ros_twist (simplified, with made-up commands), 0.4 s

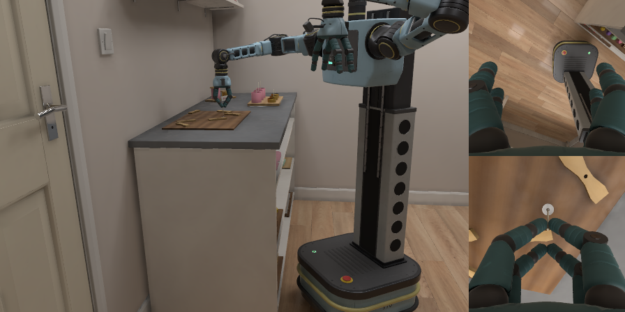R 413 -503 896, 0 0 -100, -98 20 0, 0, tips 18 -7 132, 19 9 131, -19 7 131, -19 -7 131. L 349 290 1095, 0 0 -100, 0 -100 0, 112, tips 19 66 131, 19 -66 131, -19 -66 131, -19 66 131. Base. Camera 1021 1286 1171, -33 -90 -27, -93 35 -4

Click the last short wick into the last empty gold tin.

right_twist: {linear: {x: -0.011, y: -0.002, z: 0.149}, angular: {x: 0.00, y: 0.00, z: 0.00}}
right_gripper: {position: 0.000}
right_thumb: {thumb_x: 0.000, thumb_y: 0.000, thumb_z: 0.000}
right_index: {index_x: 0.000, index_y: 0.005, index_z: -0.001}
right_middle: {middle_x: 0.000, middle_y: 0.005, middle_z: -0.002}
right_ring: {ring_x: 0.000, ring_y: -0.003, ring_z: -0.002}
left_twist: {linear: {x: 0.000, y: 0.000, z: 0.000}, angular: {x: 0.00, y: 0.00, z: 0.00}}
left_gripper: {position: 0.112}
left_thumb: {thumb_x: 0.000, thumb_y: 0.000, thumb_z: 0.000}
left_index: {index_x: 0.000, index_y: 0.000, index_z: 0.000}
left_middle: {middle_x: 0.000, middle_y: 0.000, middle_z: 0.000}
left_ring: {ring_x: 0.000, ring_y: 0.000, ring_z: 0.000}
cmd_vel: {linear: {x: 0.000, y: 0.000}, angular: {z: 0.000}}
